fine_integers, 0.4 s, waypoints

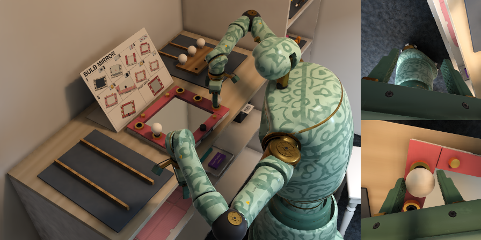R 407 -222 865, 0 1 -100, -3 100 1, 52. L 425 315 930, 1 0 -100, 49 -87 1, 72. Base. Camera 172 1141 2029, 21 -70 -68, -97 -24 -5
40671,-22159,86482,478,-31380,-125,5226,42477,31450,92960,30324,7930,189,7202,0,0,0

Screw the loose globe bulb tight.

40644,-22146,86470,-388,-31358,-78,4726,42485,31518,92928,30264,7995,164,7202,-13,36,-9
